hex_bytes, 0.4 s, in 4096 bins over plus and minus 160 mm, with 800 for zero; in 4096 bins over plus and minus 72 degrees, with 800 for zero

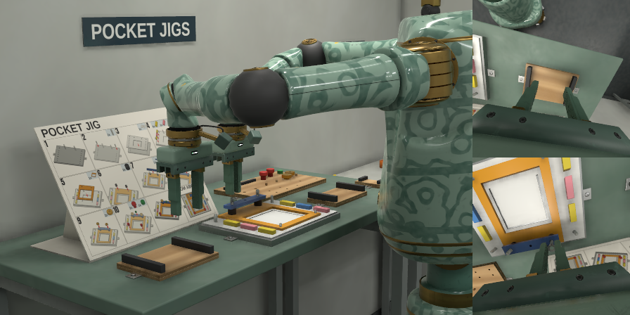R -14 391 1659, 0 100 0, -63 0 -77, 15. L -102 353 1356, 0 100 0, -63 0 -78, 50. Base. Camera 479, 0 19 98, 100 2 0

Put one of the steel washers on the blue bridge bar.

80180081D800800800FF28008008008008008008BE800800800
